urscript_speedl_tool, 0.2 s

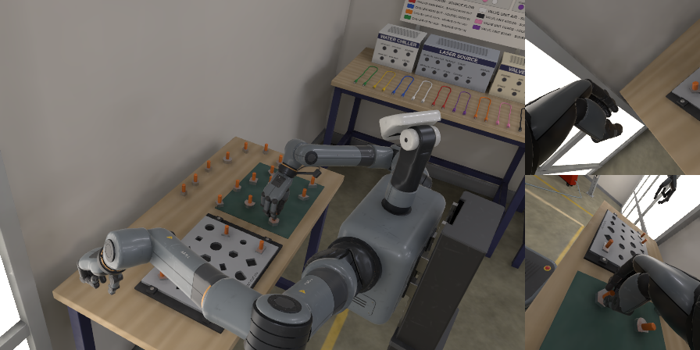R 145 999 1190, 1 100 1, -65 1 -76, 7, tips 17 33 123, 24 58 124, 6 55 125, -13 40 67. L -271 856 723, 0 100 0, 83 0 -56, 23, tips 17 -27 124, 25 -66 125, 6 -66 124, -13 -40 66. Base. Camera 1043, 6 58 81, 99 -10 0

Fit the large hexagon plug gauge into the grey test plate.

speedl(in_tool([0.000, -0.003, -0.010, 0.00, 0.00, 0.00]), a=5) # right
rq_move(255) # right
set_thumb([0.005, 0.020, -0.005]) # right
set_index([0.000, -0.006, 0.000]) # right
set_middle([0.000, -0.005, 0.001]) # right
set_ring([0.000, 0.001, -0.018]) # right
speedl(in_tool([0.000, 0.000, 0.000, 0.00, 0.00, 0.00]), a=5) # left
rq_move(195) # left
set_thumb([0.000, 0.000, 0.000]) # left
set_index([0.000, 0.000, 0.000]) # left
set_middle([0.000, 0.000, 0.000]) # left
set_ring([0.000, 0.000, 0.000]) # left
set_base([0.000, 0.000, 0.00])
